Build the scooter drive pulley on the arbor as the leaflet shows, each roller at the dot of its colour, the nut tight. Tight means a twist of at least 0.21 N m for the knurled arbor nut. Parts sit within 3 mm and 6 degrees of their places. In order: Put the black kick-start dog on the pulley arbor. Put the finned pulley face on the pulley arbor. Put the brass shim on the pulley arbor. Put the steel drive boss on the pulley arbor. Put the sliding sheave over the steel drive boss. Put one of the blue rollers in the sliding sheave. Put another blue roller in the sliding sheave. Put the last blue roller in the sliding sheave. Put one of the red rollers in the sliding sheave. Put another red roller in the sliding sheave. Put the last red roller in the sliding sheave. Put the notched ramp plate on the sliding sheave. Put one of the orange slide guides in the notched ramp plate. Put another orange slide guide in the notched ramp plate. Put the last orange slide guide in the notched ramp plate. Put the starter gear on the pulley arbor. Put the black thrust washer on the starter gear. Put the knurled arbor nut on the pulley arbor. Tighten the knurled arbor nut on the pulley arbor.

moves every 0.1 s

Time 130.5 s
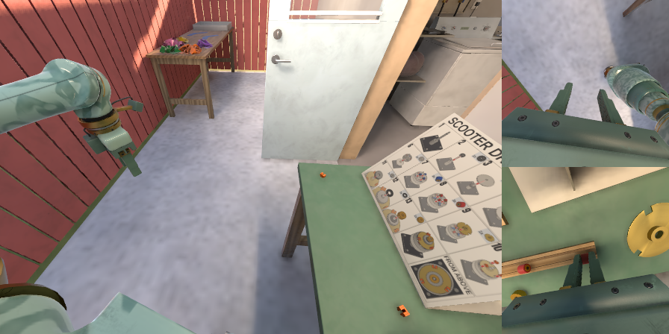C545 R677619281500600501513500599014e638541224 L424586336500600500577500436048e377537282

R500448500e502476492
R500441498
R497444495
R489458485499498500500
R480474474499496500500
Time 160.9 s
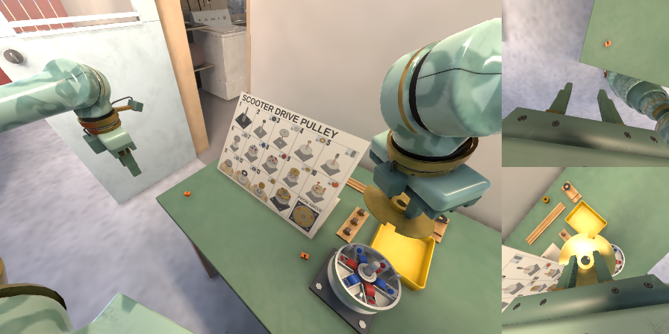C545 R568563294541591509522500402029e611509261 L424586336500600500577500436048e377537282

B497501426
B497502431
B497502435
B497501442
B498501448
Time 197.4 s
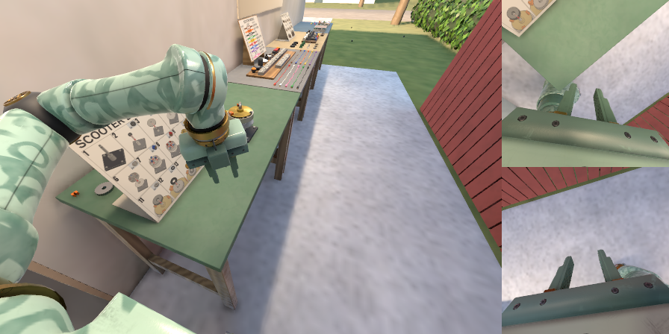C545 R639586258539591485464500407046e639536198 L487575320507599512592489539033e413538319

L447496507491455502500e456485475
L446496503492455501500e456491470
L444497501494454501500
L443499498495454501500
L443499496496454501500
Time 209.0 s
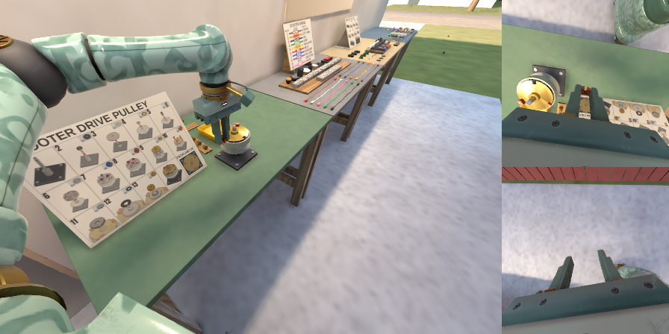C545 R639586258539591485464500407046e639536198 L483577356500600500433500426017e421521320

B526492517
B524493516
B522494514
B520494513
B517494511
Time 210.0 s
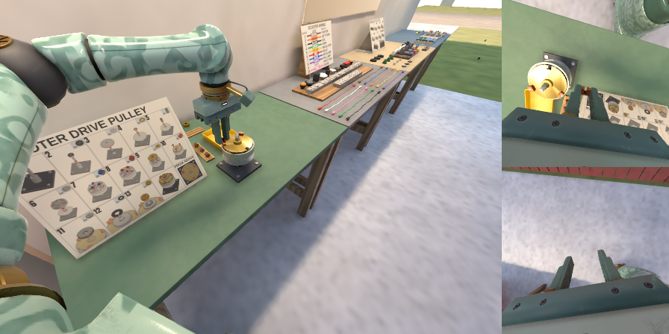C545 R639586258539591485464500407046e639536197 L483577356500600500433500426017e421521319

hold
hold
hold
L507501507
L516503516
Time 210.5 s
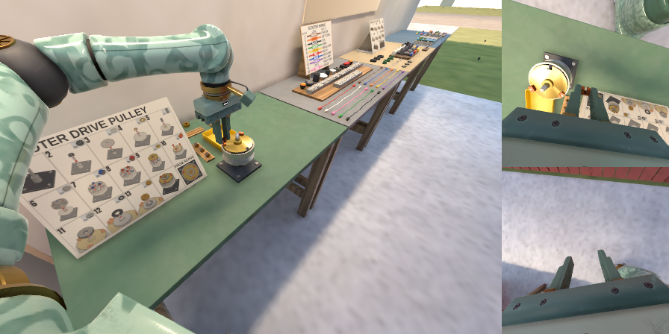C545 R639585258540591485464500407046e639536198 L485577358500600500433500426017e423521320

L529505530
L538509539
L534520535501501500500
L523530524
L511529512
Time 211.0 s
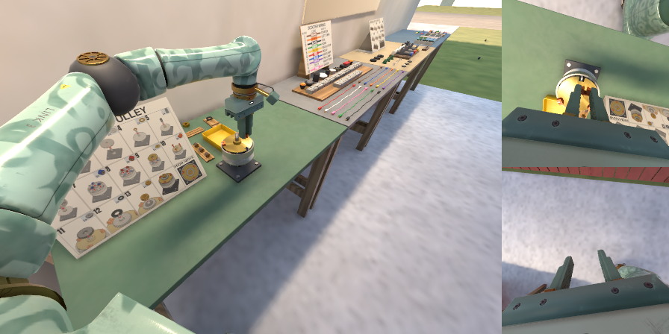C545 R639586258539591485464500407046e639536198 L500586374499600499432499427017e446528326

L503523504
L500514501
hold
hold
L500500499
hold
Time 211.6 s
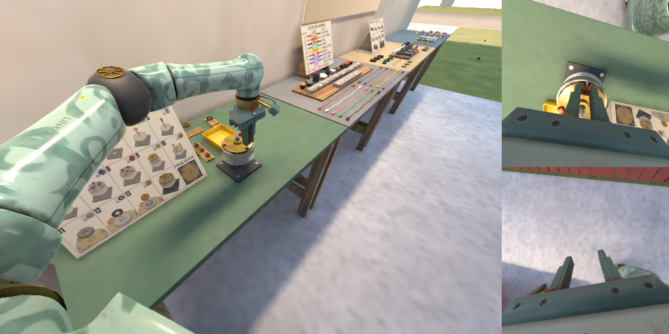C545 R639586258539591485464500407046e639536198 L501593375499600500432500427017e448532326

hold
L500499498
L499499497
hold
hold
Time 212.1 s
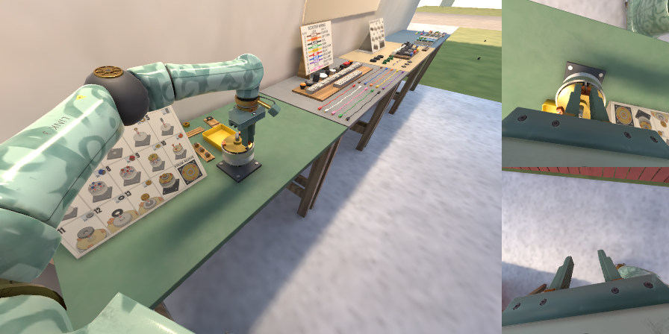C545 R639586258539591485464500407046e639536198 L501593375499600500432500427017e447532326

L500500499
hold
hold
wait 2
L500502500
L499504501
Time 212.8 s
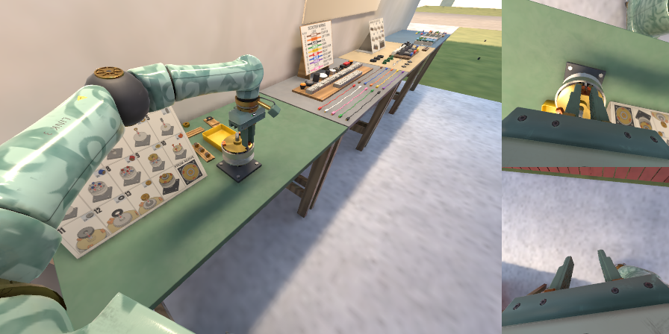C545 R639586258539591485464500407046e639536198 L501594375499600500432500427017e447532326

L499504500
L499503500
L500503500
L500503500
hold
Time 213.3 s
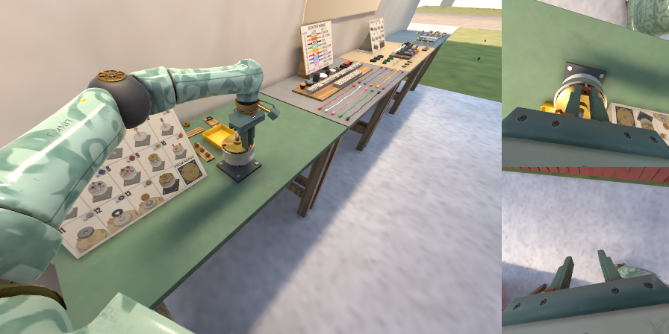C545 R639586258539591485464500407046e639536198 L500596375499600500432500427017e447533326

L500500499
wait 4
L500499499
hold
hold
L499500499
hold
L499502499
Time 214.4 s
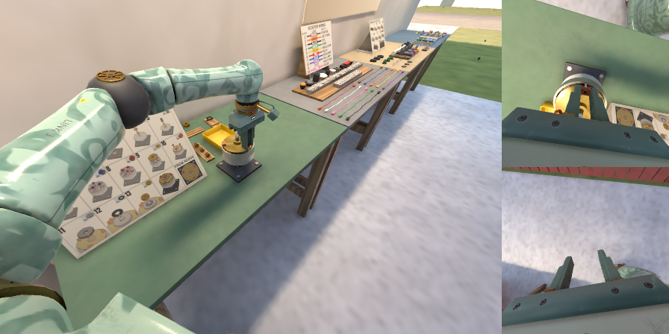C545 R639586258539591485464500407046e639536198 L500596375499600500432500427017e447533326

L500503499
L500503499
L500502499
hold
hold
hold
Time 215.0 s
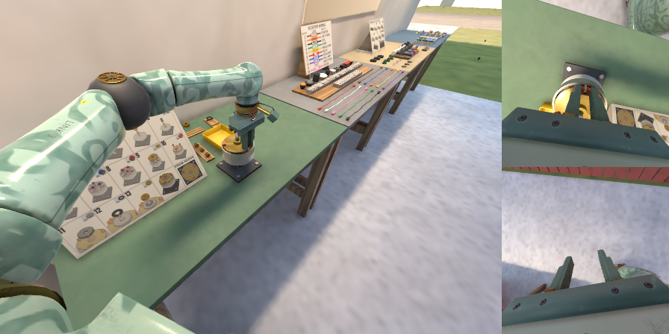C545 R639586258539591485464500407046e639536198 L500598375499600500432500427017e447534326

L500500499500500500510
L500500499500500500509
hold
L499499500
L499494500
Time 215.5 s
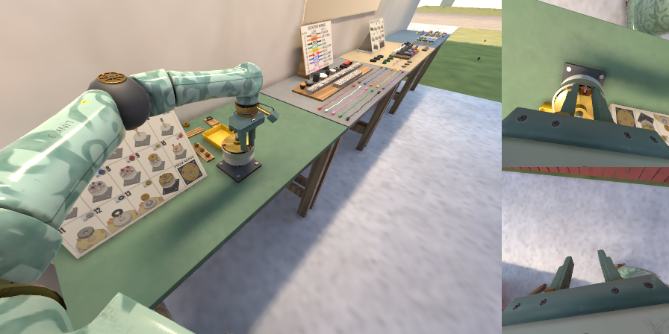C545 R639586258539591485464500407046e639536198 L500598375499600500432500427026e447534326

L500484500
L497472500500499499540
L491462500500497498540
L476461501499491496540
L459464503498484493519
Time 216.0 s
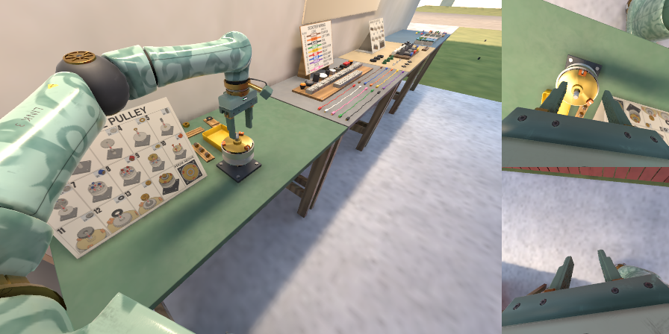C545 R639586258539591485464500407046e639536198 L493581375504600500439503420075e441527325

L446468504498479490500
L440470504498476489500
L439470505498476489500
L439469505498476489500
L440469505497476489500
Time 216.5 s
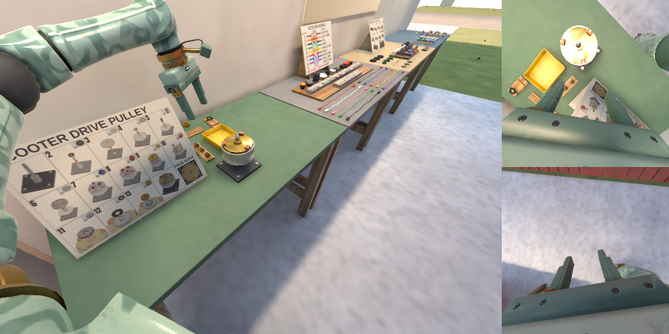C545 R639586258539591485464500407046e639536198 L461564378524597504481509402075e412522316

L440470506497476489500
L440471506498476489500
L439472505498477490500
L437476504498477490500
L435483502499478491500
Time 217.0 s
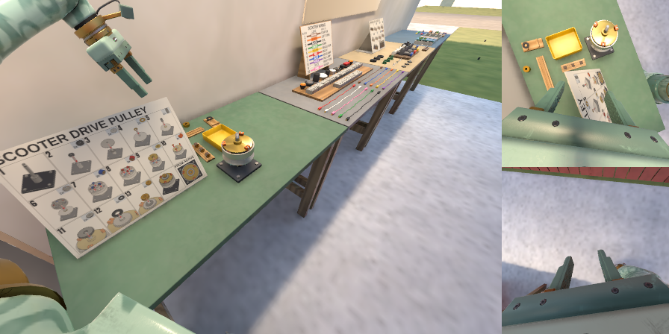C545 R639586258539591485464500407046e639536198 L427549380540591515527504404075e396521305

L434494499499481492500
L433504496499484494500
L434515493500486495500
L438525491501490497500
L441533488500492499500
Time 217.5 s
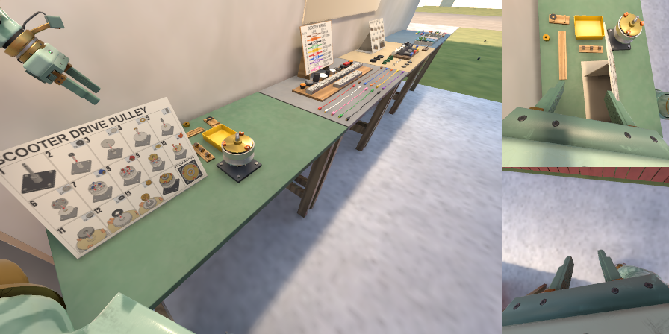C545 R639586258539591485464500407046e639536198 L392556376544586526551500414075e386527296

L443537486500492499500
L446541484501491500500
L450544482501490500500
L455547479500487500500
L460549478500484500500
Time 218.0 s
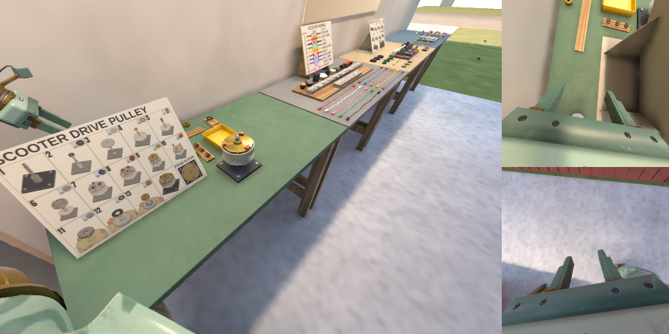C545 R639585258539591485464500407046e639536198 L365580366538586535568500426075e379536285

L465552476500482501500
Re499500500 L470556473499480501500e485514463
L475556471499479500500e488513463
L479555472500478500500e491511467
L484546476500481501500e494507475
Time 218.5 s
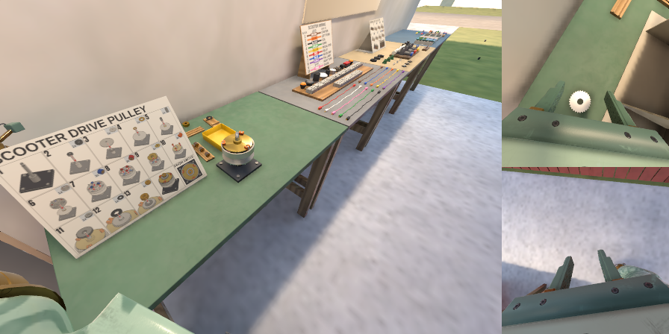C545 R639585258539591485464500407046e639535197 L350610351522586545590500457075e372542267

L490532482500487500500e497505485
L495517490500493500500
L498507496
hold
hold
hold
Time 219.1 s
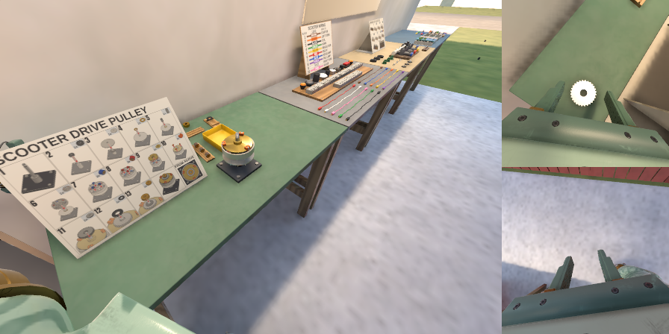C545 R639586258539591485464500407046e639535198 L348617348517586547594500465075e371544263

L500500500
hold
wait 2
L501506500
L501514501
L501518501
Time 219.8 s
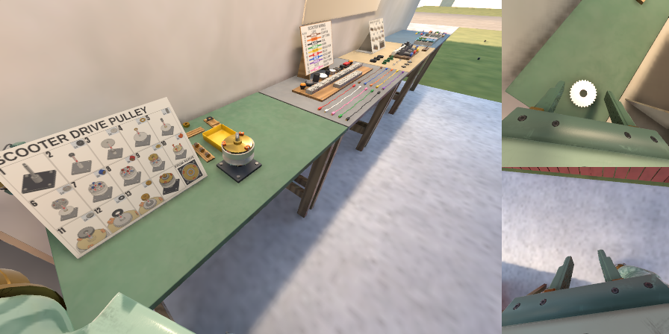C545 R639586258539591485464500407046e639535198 L348620348517587547594500465075e371544265

L501518501
L500513500
L500507500
hold
hold
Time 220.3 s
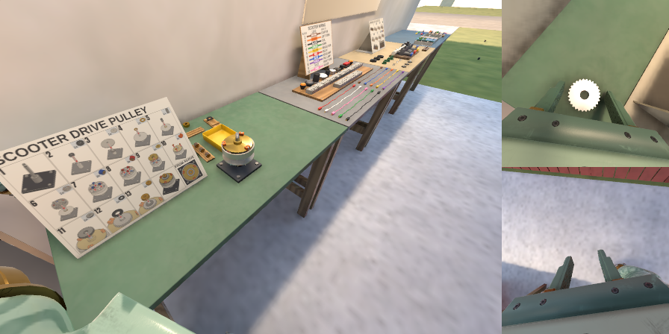C545 R639586258539591485464500407046e639535198 L348626348517586547594500465075e372545268

hold
L500500499500499500460
L500500499500499500460
L500500500500500500460
L500499500500500500490
L500499500500500500490
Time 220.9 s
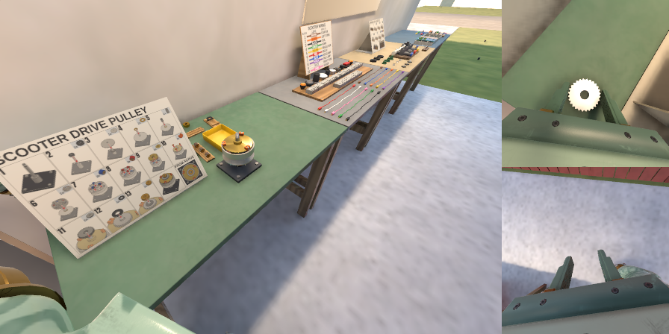C545 R639586258539591485464500407046e639535198 L348626348517587547594500466057e372545268

L500499500500500500490
hold
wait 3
L500491499
L501479500500501500500
L503462503500504500500
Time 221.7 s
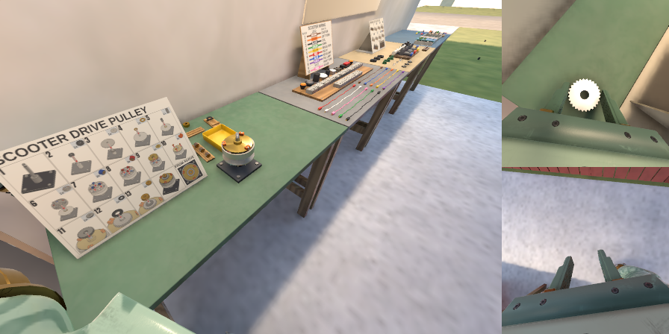C545 R639586258540591485464500407046e639535198 L348622348517587547594500466057e372544265

L506447506500507500500
L508439508500510500500
L511435511500512500500e501495504
L515437513500513500500e502497512
L520438514500514500500
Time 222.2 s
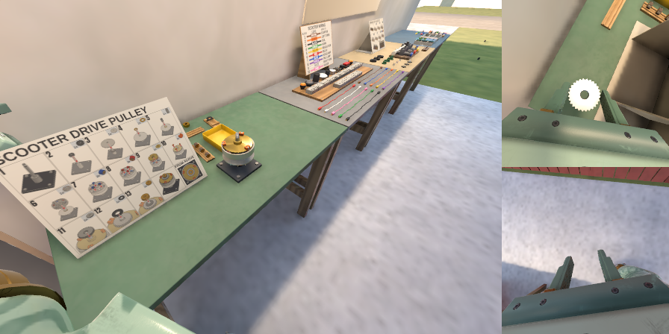C545 R639586258540591485464500407046e639535198 L353591353525587543586500449057e371541265

L528441515500516500500
L536446516500517500500
L543452518500519499500
L549456519500521499500
L554461519500521500500
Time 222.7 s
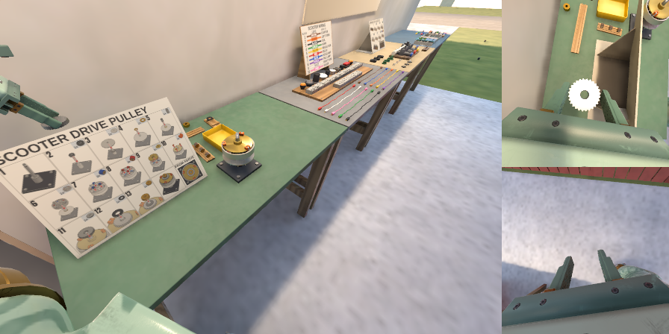C545 R639586258540591485464500407046e639535198 L373563363538587532564500423057e376535280

L557466518500521500500
L559472517500521499500
L562476517500520499500
L563484516500518500500
L564491514500517500500
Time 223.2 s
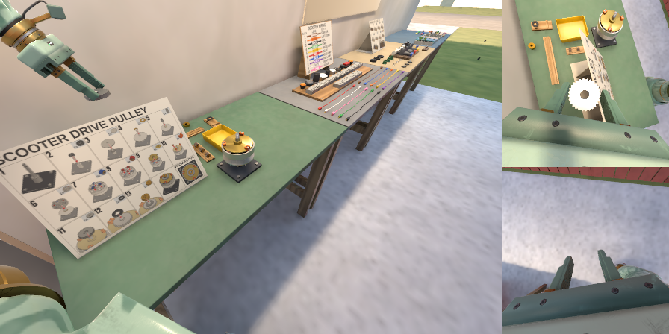C545 R639586258540591485464500407046e639535198 L406549373547587516532500405057e388529298

L565500511500515500500
L564508509500513499500e518498518
L562515508500511499500
L561519506501510500500
L560523505501509500500
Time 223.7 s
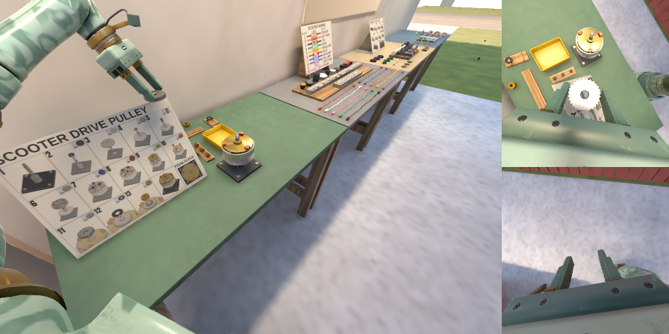C545 R639586258540591485464500407046e639535198 L440555378549587503508499400057e399529309

L561524505500508499500
L561525506500508499500
L561525506501508499500
L560524505501508500500
L558524505501507500500
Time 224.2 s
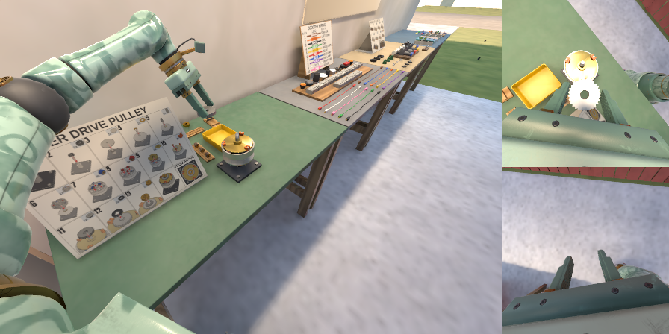C545 R639586258540591485464500407046e639535198 L474569382549587495491499400057e417534320

L551527505500506499500
L542530504500506499500
L525527503
L509520501
L500511500501500500500
